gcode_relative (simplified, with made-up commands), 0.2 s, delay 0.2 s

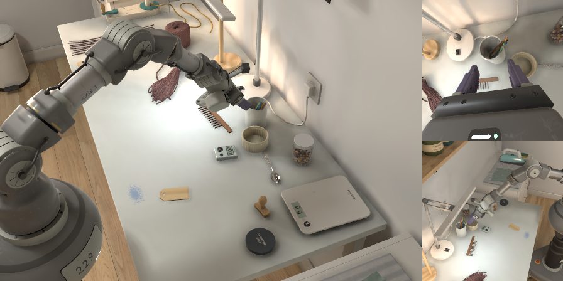R 292 699 158, 25 59 -77, 81 -57 -17, 63. Camera 710 -461 1127, -30 66 -68, 92 39 -2

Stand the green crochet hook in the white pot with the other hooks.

G91 G1 X-5.8 Y-12.1 Z9.3 A0.0 B0.0 C0.0 S94.0
